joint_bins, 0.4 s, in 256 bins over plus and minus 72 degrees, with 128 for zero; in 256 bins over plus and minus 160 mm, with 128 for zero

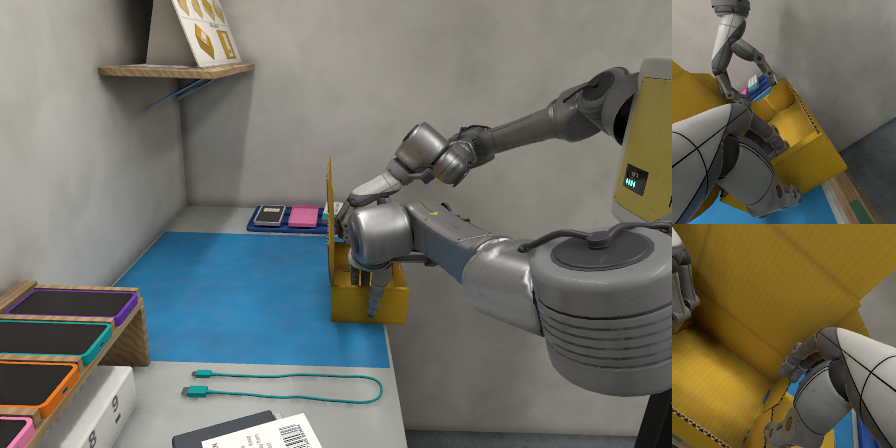R joints 34 59 -50 133 28 -82 69, 560 -231 934, 1 -1 -100, 100 5 1, 57, tips 13 15 134, 25 87 136, 6 90 135, -11 87 131. L joints 64 42 -76 110 80 -37 -14, 558 -35 892, 2 -16 -99, -2 99 -16, 25, tips 15 -28 135, 25 -69 136, 6 -69 136, -11 -68 132. Torso joints 745. Base. Camera 633 731 1316, -1 -94 -34, -100 0 3

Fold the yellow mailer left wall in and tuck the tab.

128 128 128 128 128 128 128 125 128 121 129 128 130 128 128 127 128 128 127 128 138 119 121 123 122 110 144 66 128 127 128 128 128 128 128 127 128 128 128 128 128 128 128 128
